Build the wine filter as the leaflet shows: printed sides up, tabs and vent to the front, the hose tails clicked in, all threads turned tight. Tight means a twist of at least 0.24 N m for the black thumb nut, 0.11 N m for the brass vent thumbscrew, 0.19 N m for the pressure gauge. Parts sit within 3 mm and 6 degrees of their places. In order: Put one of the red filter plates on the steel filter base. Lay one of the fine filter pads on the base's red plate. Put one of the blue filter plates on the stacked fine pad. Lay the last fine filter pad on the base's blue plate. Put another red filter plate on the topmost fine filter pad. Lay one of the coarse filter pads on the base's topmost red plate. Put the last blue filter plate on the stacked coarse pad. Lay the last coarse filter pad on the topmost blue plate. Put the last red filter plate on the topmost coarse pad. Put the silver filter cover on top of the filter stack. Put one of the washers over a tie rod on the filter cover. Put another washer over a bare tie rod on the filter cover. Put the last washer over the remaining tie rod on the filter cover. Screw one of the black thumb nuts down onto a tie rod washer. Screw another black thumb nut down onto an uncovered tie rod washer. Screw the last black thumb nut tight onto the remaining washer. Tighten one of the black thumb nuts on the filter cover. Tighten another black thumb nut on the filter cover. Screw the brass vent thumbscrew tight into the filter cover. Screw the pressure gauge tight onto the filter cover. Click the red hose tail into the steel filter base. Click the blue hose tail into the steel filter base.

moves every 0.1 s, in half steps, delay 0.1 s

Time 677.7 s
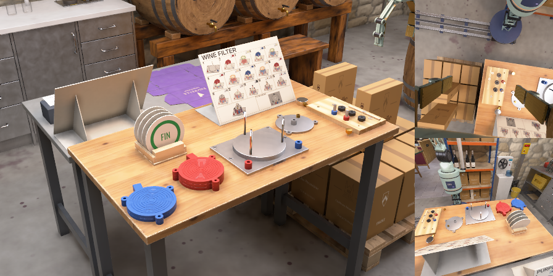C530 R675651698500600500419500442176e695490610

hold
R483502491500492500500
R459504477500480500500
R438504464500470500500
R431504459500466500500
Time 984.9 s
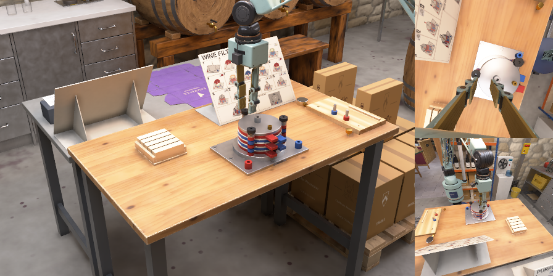C530 R531690647500600500570500429040e622554592

R497502523501428502500
R498500520501428502500
R499502522500430500500
R499502522500440500500
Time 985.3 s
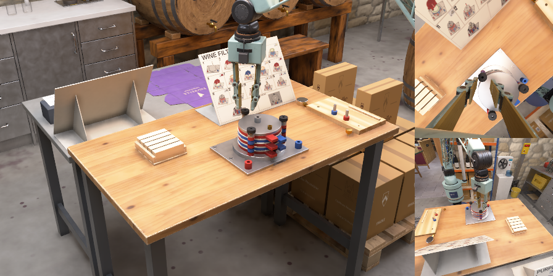C530 R531691652500600499597500477040e622556595

R498502517503454501500
R500506507503474501500
R500512500
R500524500
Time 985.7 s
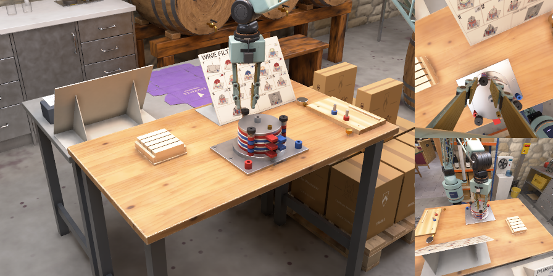C530 R531692655500600500600500507040e621558597

R500532500
R500526500
R500514500500500500480
hold
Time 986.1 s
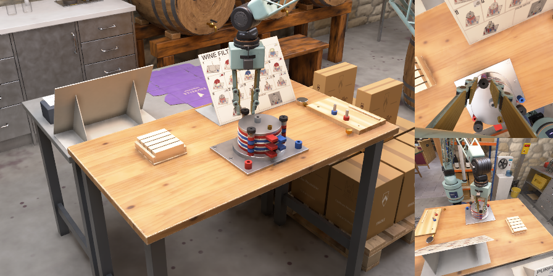C530 R531697655500600500600500506040e619559598

hold
hold
hold
hold
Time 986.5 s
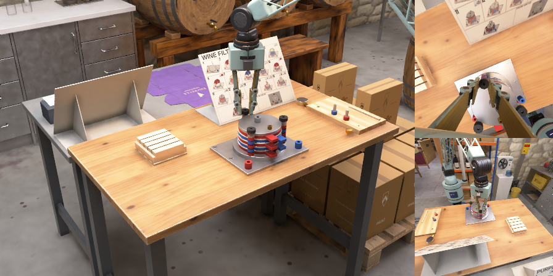C530 R531698655500600500600500506029e619560598

hold
hold
R503498501500506500500
R503498501500536500500
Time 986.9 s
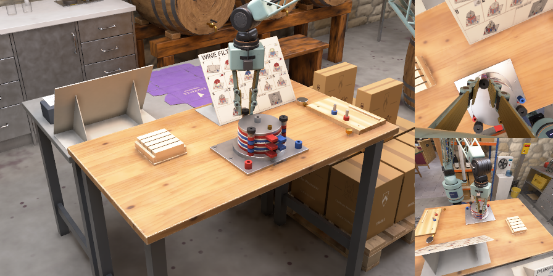C530 R531698655500600500600500506028e619560598

R502498499500566500500
R502498499500578500500
R503498501500578500500
R503498501500580500500
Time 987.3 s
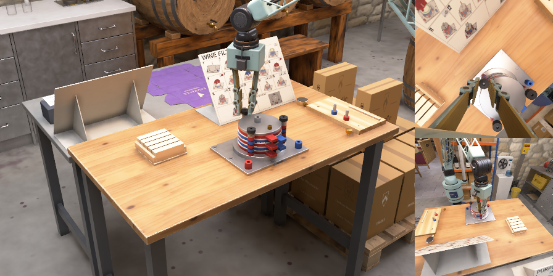C530 R530698655500600500588500452028e619560598

R504498500500580500500
R504498500500580500500
R504498500500580500500
R504498500500580500500
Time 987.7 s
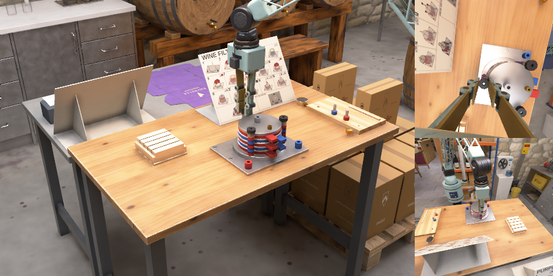C530 R530698655500600500551500414028e619560598

R503498498500580500500
R503498498499582498500
R503498498499582498500
R505498497499580498500
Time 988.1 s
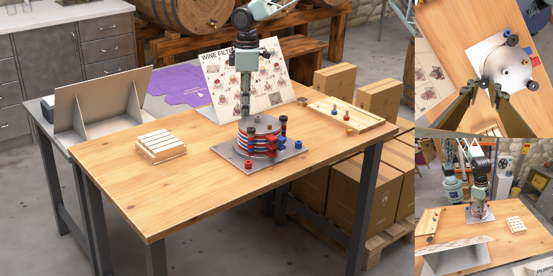C530 R530698655499600500492500400028e619560598

R505498497499580498500
R505498497499580498500
R505498497499582498500
R505498497499582498500
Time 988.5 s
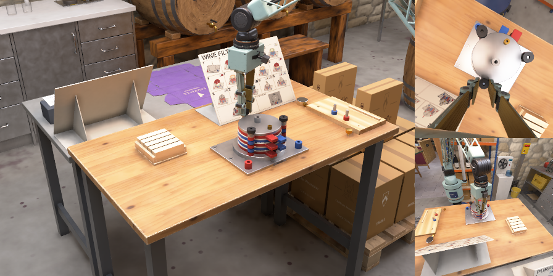C530 R530698655500600501436500423028e619559598

R504498495497580499500
R504498495498578501500
R504498495498568501500
R504498495497552499500
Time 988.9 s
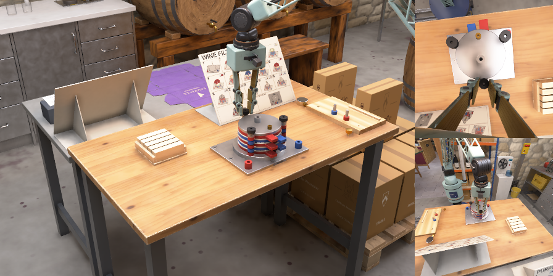C530 R530698655500600501403500477029e619560598

R502498496497528499500
hold
hold
R502498499500504500510
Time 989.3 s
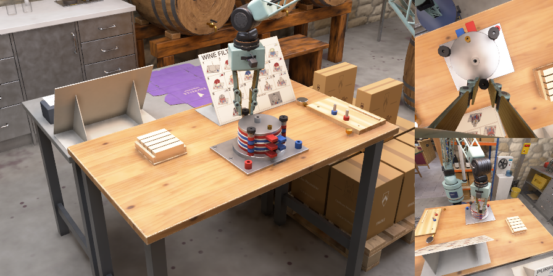C530 R531698655500600500401500487029e619560598

hold
hold
hold
hold
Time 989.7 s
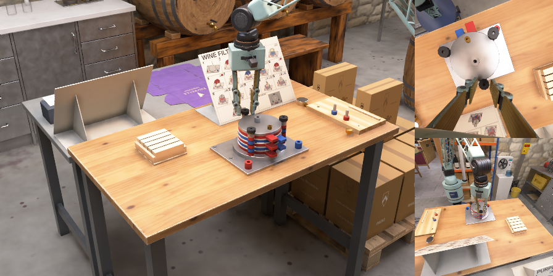C530 R531698655500600500401500489040e619559598

hold
R500474500
R502450499
R507452496500492500500
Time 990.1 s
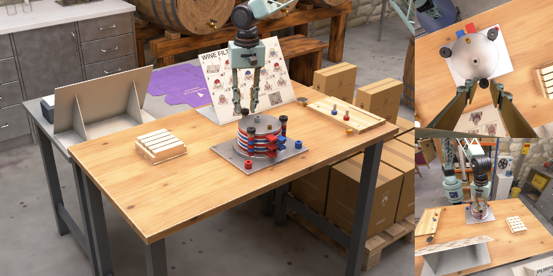C530 R531694655500600500401500489040e620559597

R509476495499482498500
R515494494499462498500
R520498491500440500500
R525500488500430500500
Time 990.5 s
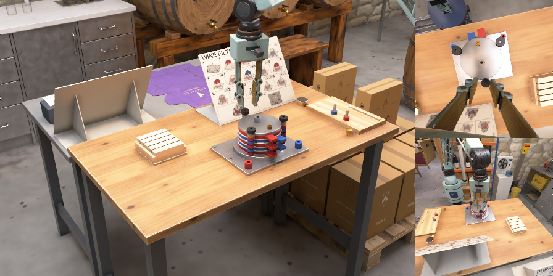C530 R534689653500600500408500461040e624554595

R527500487499428498500
R527502487499428498500
R527502487499428498500
R527500487500428500500
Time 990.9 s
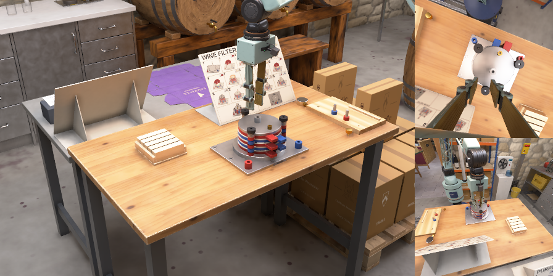C530 R539690651500600500438500422040e627552593

R529502486500428500500
R529502486499428498500
R528502489499428498500
R528500489499428498500
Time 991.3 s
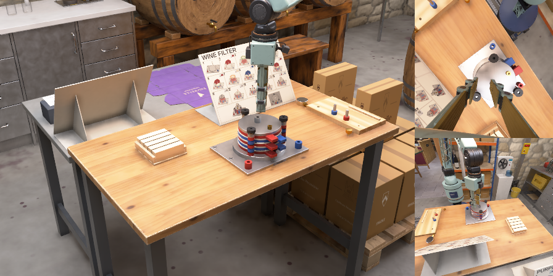C530 R546690648499600500490500401040e632548591

R527500487499428498500
R527504487499426498500
R528502489500428500500
R530500488500428500500
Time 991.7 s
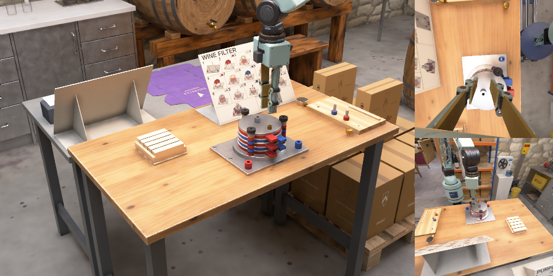C530 R552690645500600500546500411040e635545589

R529500486501428497500
R529502486501428497500
R529502486499428498503
R528500489500428500500
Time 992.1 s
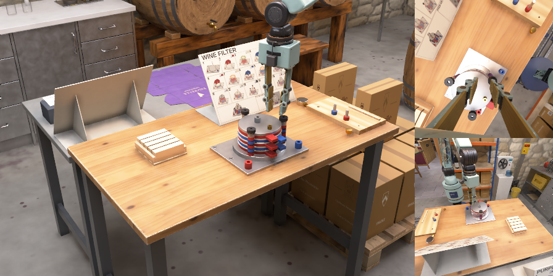C530 R558691642500600500586500449040e640542587

R524502489499430498500
R522502490499440498500
R518502492499454498500
R511504496500474500500
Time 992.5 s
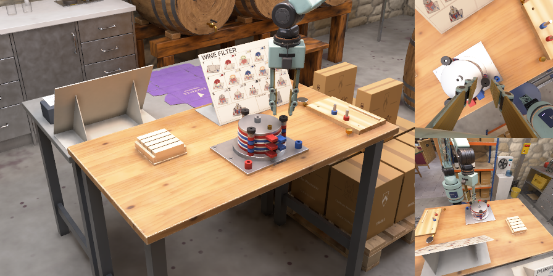C530 R564691639500600500600500497043e643539585

R502512499
R500526500499500498500
R500534500
R500526500
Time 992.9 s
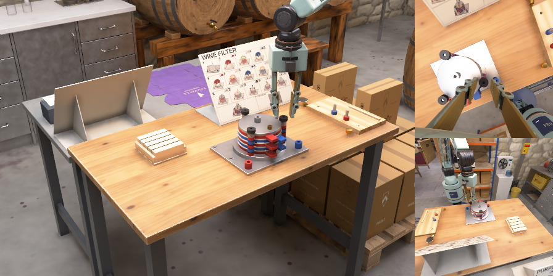C530 R564695639500600500600500505043e643540585

R500512500500500500477
hold
R498502501
hold
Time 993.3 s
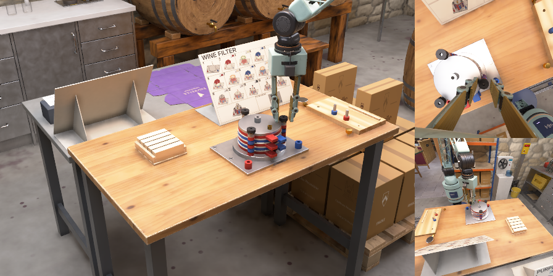C530 R564698639500600500600500505034e641541586

hold
hold
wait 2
R500500500500534500500
R500500500500568500500
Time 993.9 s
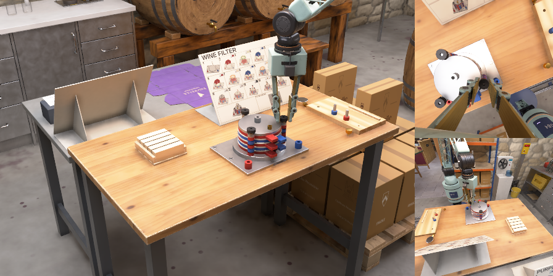C530 R564698639500600500600500494030e641541586

R500500500500578500500
R502500499500578500500
R502500499500580500500
R502500499500580500500
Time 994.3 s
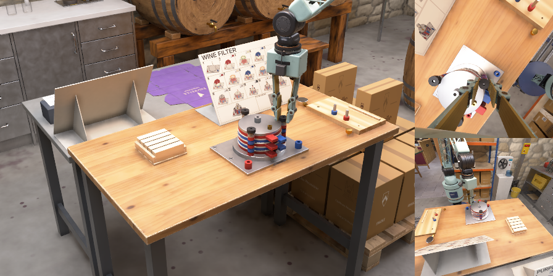C530 R564698639500600500583500444030e641541586

R502500499500578500500
R502500499500578500500
R502500499500580500500
R502500499500580500500
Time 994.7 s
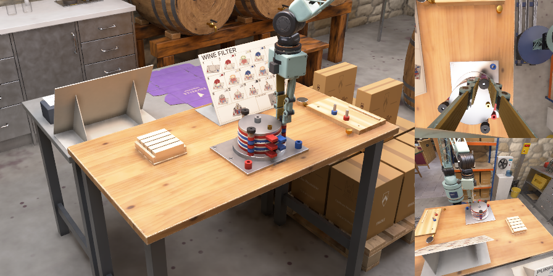C530 R564698639500600500535500407030e641541586

R502500499500578500500
R502500499500578500500
R502500499500580500500
R502500499500580500500
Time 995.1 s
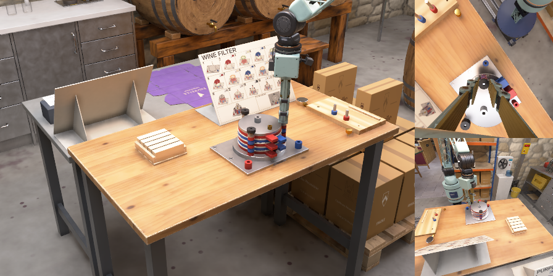C530 R564698639500600500468500405030e641541586

R502500499500580500500
R502500499499580498500
R502500499499578498500
R502500499500578500500
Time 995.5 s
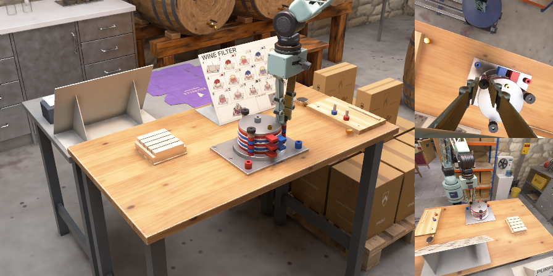C530 R564698639500600500420500440030e641541587

R502500499500580500500
R502500499500568500500
R500500500500552500500
R500498500500532500500
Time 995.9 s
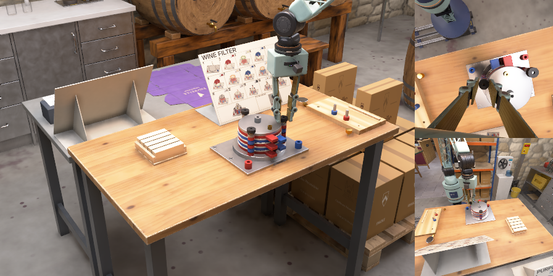C530 R564698639500600500402500483031e641541586

hold
hold
R500498500500534500500
R501498502500568500500
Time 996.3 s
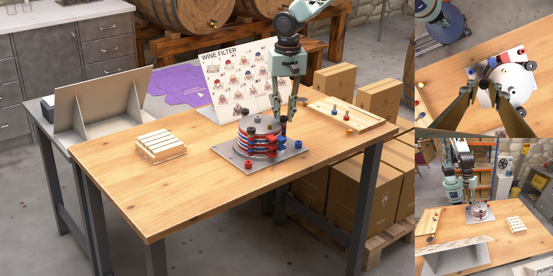C530 R564698639500600500400500502030e641541586

R501500502500568500500
R502500499500552500500
R502500499499536498500
hold
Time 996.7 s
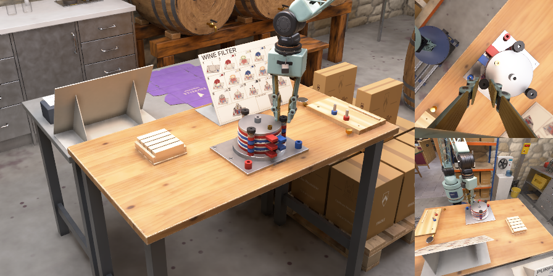C530 R564698639500600500408500539031e641541586

R500500500500504500500
hold
hold
R502500499500522500500
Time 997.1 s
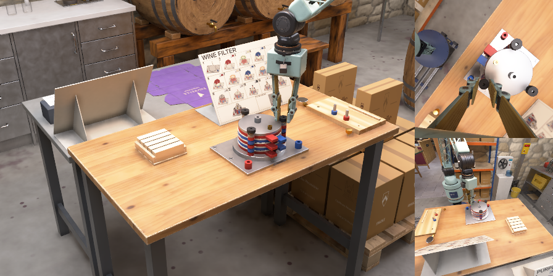C530 R564698639500600500409500542030e641541587

R502500499500556500500
R502500499500570500500
R503500501500560500500
R502500499500542500500
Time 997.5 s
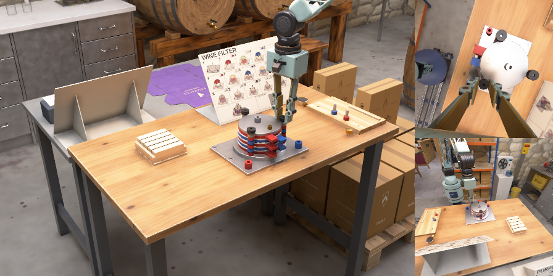C530 R564698639500600500432500573030e641541586

R502500499500522500500
hold
hold
R500500500499534498500
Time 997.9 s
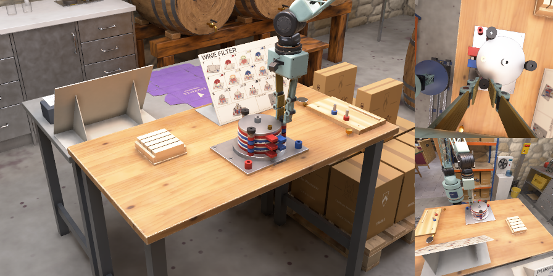C530 R564698639499600500443499582029e642541586

R500500500499568498500
R499500498500572500500
R500500500500558500500
R502500499500536500500
